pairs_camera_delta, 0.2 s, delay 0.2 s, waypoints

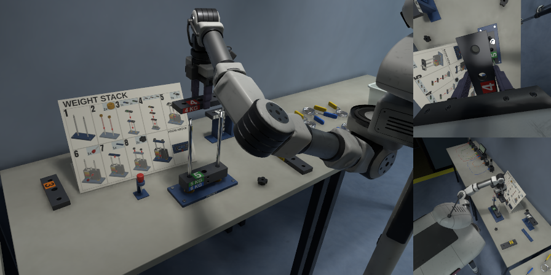R -18 -109 908, -6 85 53, 56 47 -68, 50. Base. Camera 652, 4 -87 -49

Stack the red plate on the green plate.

position x=+5 y=+3 z=-4 rotation rx=-0.1 ry=-0.2 rz=+0.0 grip=-10 | base forward=+0 left=+0 turn_left=+0.0
